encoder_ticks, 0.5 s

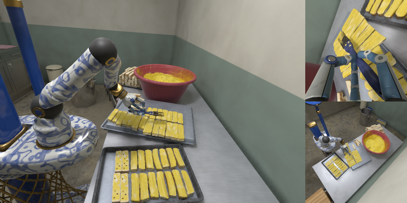R joints 6 43 64 135 67 -72 134, 459 235 989, 75 -3 -66, -66 -1 -75, 11, tips 0 -8 141, 16 4 145, -16 3 144. Torso joints 584. Base. Camera 451 -558 1489, 7 88 -47, 100 -4 7
2111,2543,2776,3582,2816,1229,3577,11,0,-8,141,16,4,145,-16,3,144,584,0,0,2048

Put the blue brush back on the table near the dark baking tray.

2281,2549,2700,3481,2704,1409,3442,0,0,-8,141,1,1,138,-1,1,137,585,0,0,2048
